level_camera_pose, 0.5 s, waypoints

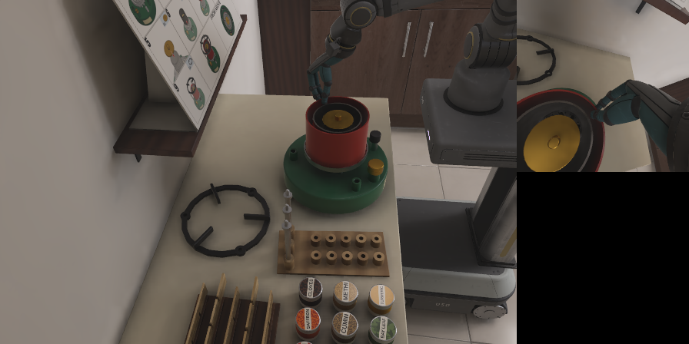R 101 577 788, 9 92 -37, -67 33 66, 0, tips 18 33 105, 17 47 105, 2 41 103. Base. Camera 775, -6 71 70, 100 9 0
R525644447509592463433533566000t500500500i500500500m500500500 B500500500

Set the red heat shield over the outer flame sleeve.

R525638447509592462433534566008t498494499i501503500m499506501
